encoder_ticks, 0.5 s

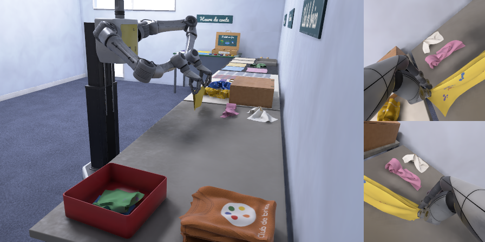R joints 56 30 -74 114 22 -92 91, 594 -6 147, 2 0 -100, 100 -1 2, 0, tips 17 41 134, 22 55 135, 3 51 135, -12 50 131. L joints 86 64 -123 123 18 -51 116, 595 230 147, 2 0 -100, -100 0 -2, 0, tips 17 -40 134, 26 -51 135, 6 -51 135, -12 -52 131. Torso joints 780. Base. Camera 1127 -1769 586, -31 89 -33, 94 34 3
2680,2394,1203,3345,2301,1004,3080,0,17,41,134,22,55,135,3,51,135,-12,50,131,3031,2781,645,3453,2250,1463,3373,0,17,-40,134,26,-51,135,6,-51,135,-12,-52,131,780,0,0,2048

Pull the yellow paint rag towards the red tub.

2729,2396,1252,3339,2370,986,3041,0,21,72,119,21,37,127,5,43,130,-11,52,131,3096,2805,659,3459,2348,1480,3310,0,21,-74,118,19,-34,126,5,-43,130,-12,-52,131,780,0,0,2048
